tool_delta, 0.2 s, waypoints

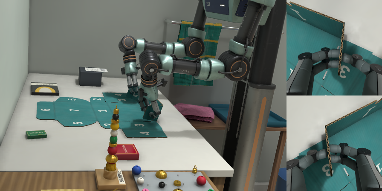R 12 430 1555, 27 91 -33, -19 -29 -94, 0, tips 0 -20 129, 12 -4 128, -12 -4 126. L 66 431 1318, 9 91 41, 59 29 -76, 0, tips 0 22 130, 12 5 127, -12 6 125. Base. Camera 1270, 3 27 96, 99 -11 0

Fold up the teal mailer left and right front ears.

R503508505499494476500t500508497i500498499m500492493 L503493504502495525500t500494498i500503499m500506495 B501499500
